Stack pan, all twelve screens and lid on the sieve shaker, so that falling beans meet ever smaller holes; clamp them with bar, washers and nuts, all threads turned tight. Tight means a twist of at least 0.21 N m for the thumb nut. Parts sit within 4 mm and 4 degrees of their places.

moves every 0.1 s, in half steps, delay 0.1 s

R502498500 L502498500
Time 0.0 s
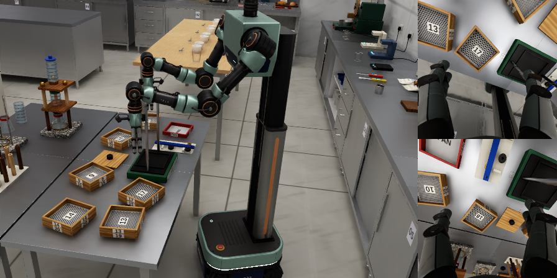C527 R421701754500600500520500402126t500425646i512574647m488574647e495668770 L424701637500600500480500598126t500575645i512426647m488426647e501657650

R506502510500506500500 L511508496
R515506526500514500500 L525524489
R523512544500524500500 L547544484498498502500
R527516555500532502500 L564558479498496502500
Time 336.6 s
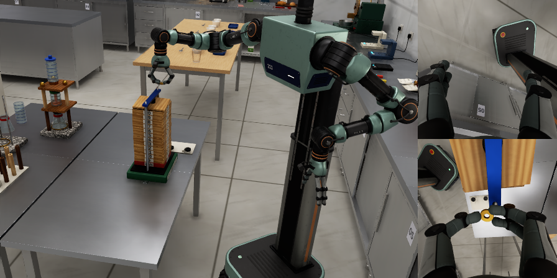C527 R441661719501600499402501518014t500481630i512510630m488515630e509617757 L606716578500600500478500598126t500575645i512426647m488426647e679632593

Rt500504498m500496498
R504496499
Rm500495498
hold
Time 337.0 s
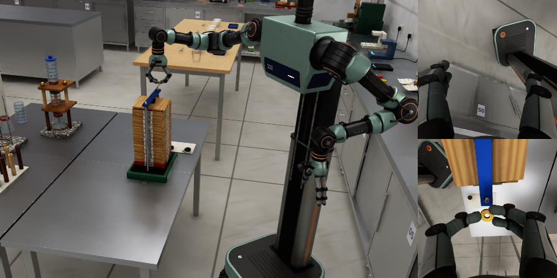C527 R439661722500600500401500516014t500482630i512510630m488515631e509617756 L606716578500600500478500598126t500575645i512426647m488426647e679632593

hold
hold
hold
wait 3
R502496498
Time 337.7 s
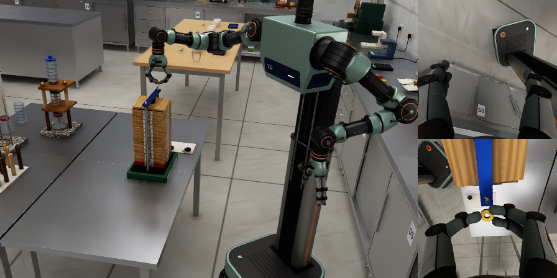C527 R439661721500600500401500516014t500482630i512510630m488515631e509617756 L606716578500600500478500598126t500575645i512426647m488426647e679632593

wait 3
R501504488
R496510479
R497514477
R498516481
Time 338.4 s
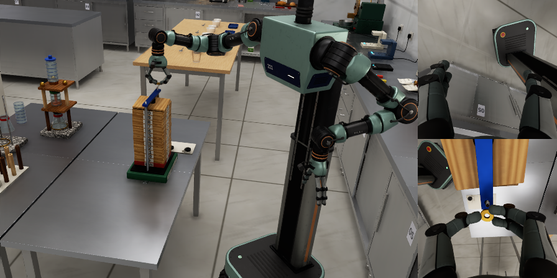C527 R439663719500600500401500516014t500482630i512510630m488515631e508621754 L606716578500600500478500598126t500575645i512426647m488426647e679632593

R501510488
hold
hold
hold
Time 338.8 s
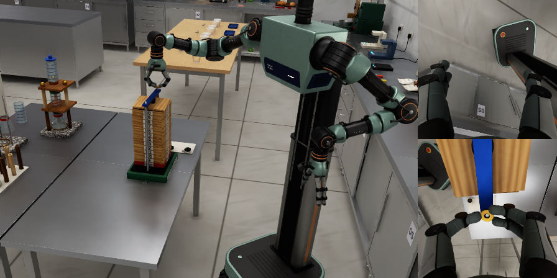C527 R438665717500600500401500516014t500482630i512510630m488515631e508625751 L606716578500600500478500598126t500575645i512426647m488426647e679632593

hold
Ri500500501m500495497
R502502500
R502508500
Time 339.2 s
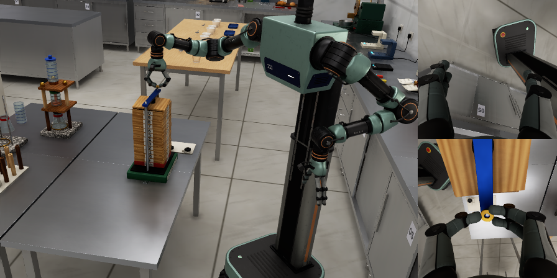C527 R438665717500600500401500516014t500482630i512510631m488515631e508625751 L606716578500600500478500598126t500575645i512426647m488426647e679632593

R502510500
R502510500
R502510500
R502510498
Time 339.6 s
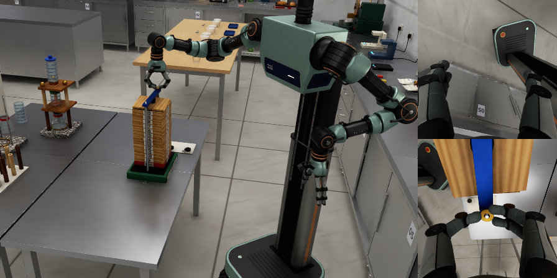C527 R438667717500600500401500516014t500482630i512510631m488515631e508625750 L606716578500600500478500598126t500575645i512426647m488426647e679632593

R502508498
R502508498
R502508500i500499499
R502498500
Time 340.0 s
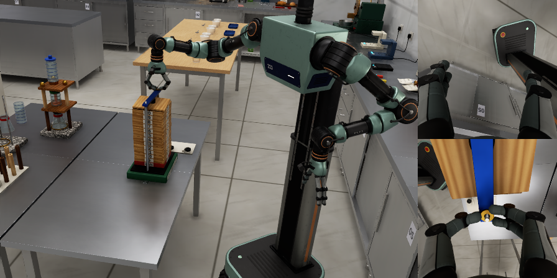C527 R438669717500600500401500516014t500482630i512510631m488515631e508626750 L606716578500600500478500598126t500575645i512426647m488426647e679632593

Ri500499499m500494497
hold
hold
hold
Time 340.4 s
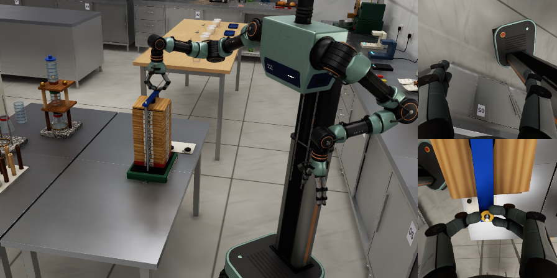C527 R438669717500600500401500516014t500482630i512510630m488515631e508626750 L606716578500600500478500598126t500575645i512426647m488426647e679632593

hold
Rt500503499m500496498
Rt500501500m500499500
R502496498t500499500i500501500m500501500
Rt500497500i500503500m500503500
Rt500496500i500504500m500504500
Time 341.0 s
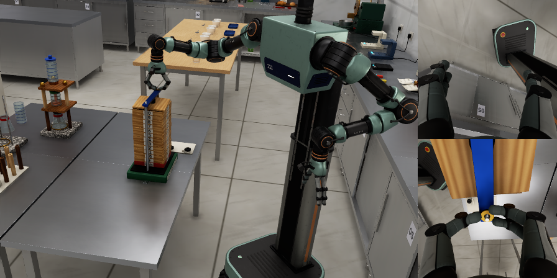C527 R438669717500600500401500516014t500482630i512510630m488515631e508626750 L606716578500600500478500598126t500575645i512426647m488426647e679632593

Rt500491500i500513500m500509500
Rt500493500i500513501m500508500
Ri500511500
Rt500499500
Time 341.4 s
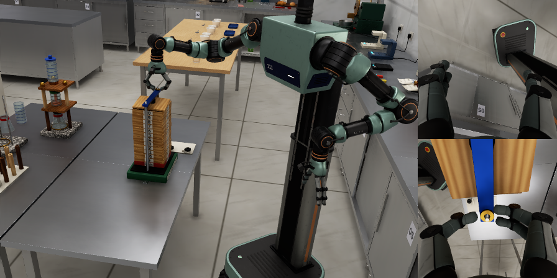C527 R438669717500600500401500516030t500474630i512520631m488522631e508626750 L606716578500600500478500598126t500575645i512426647m488426647e679632593

hold
hold
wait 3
R502494500
R502478500
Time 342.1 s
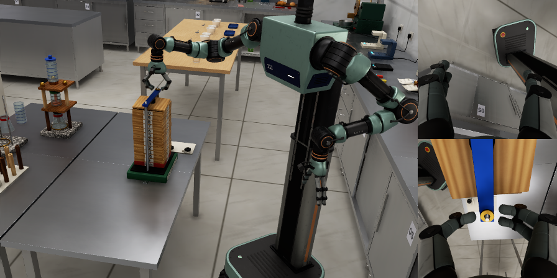C527 R438669717500600500401500516035t500473630i512526630m488525631e508626750 L606716578500600500478500598126t500575645i512426647m488426647e679632593

R500462500
R497456505
R493458513500502500500
R489474520500506500500
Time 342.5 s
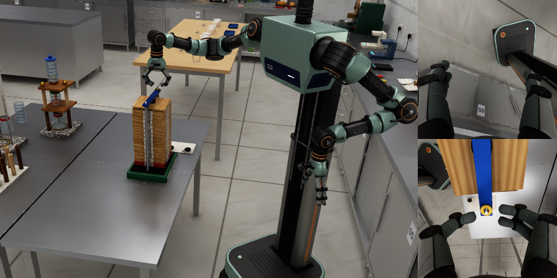C527 R437663718500600500401500516035t500473630i512526630m488525631e507624751 L606716578500600500478500598126t500575645i512426647m488426647e679632593

R489490522500506498500
R493498515500504500500
R497498503
R502498500
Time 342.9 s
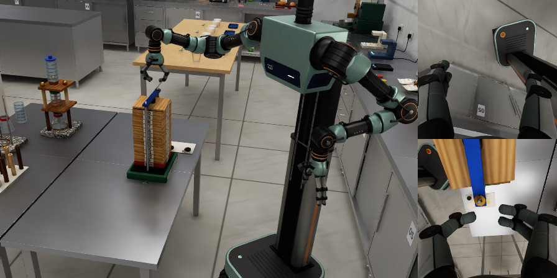C527 R435660721500600500402500519035t500473630i512526630m488525631e506622751 L606716578500600500478500598126t500575645i512426647m488426647e679632593

hold
hold
hold
hold
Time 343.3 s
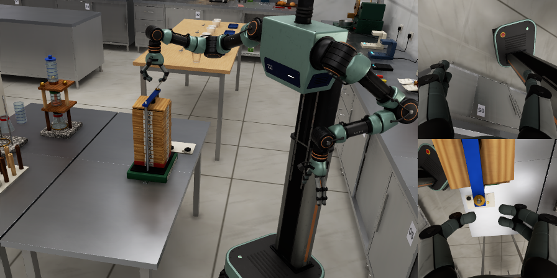C527 R435660722500600500402500520035t500473630i512526630m488525631e506621751 L606716578500600500478500598126t500575645i512426647m488426647e679632593

B498498502
B494491507
B487482515
R503498507500500500500 B481473522
B475466529
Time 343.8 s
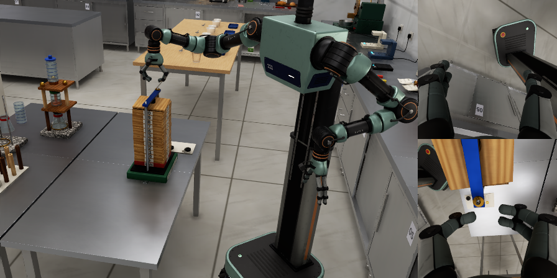C527 R434659721500600500402500518035t500473630i512526630m488525631e504621754 L608716581500600500476500597126t500575645i512426647m488426647e681632599

B471459535
B467453539
B465448543
B463445546
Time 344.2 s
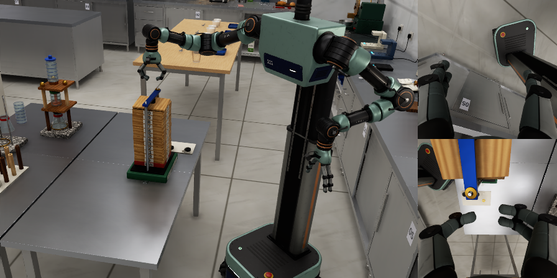C527 R430659726500600500400500508035t500473630i512526630m488525631e497621764 L617716604500600500467500594126t500575645i512426647m488426647e688632628

B462443548
B460442548
R501500504 B462445546
B464448544
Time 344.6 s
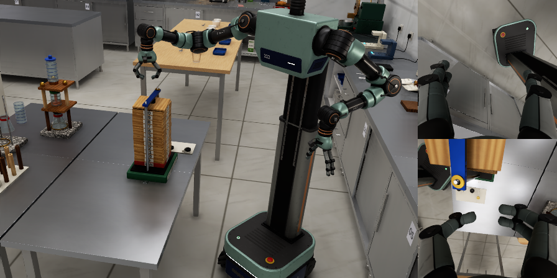C527 R424659731500600500400500494035t500473630i512526630m488525631e485622777 L626716635500600500454500589126t500575645i512426647m488426647e693632670

B466450542
B471458535
B476465530
B480472524
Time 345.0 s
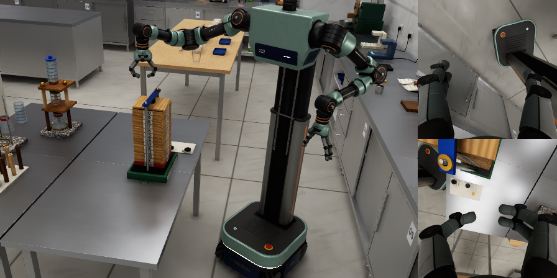C527 R418660735500600500402500482035t500473630i512526630m488525631e473622788 L630716665500600499443501582126t500575645i512426647m488426647e693632706

B486480517
B492489510
hold
hold
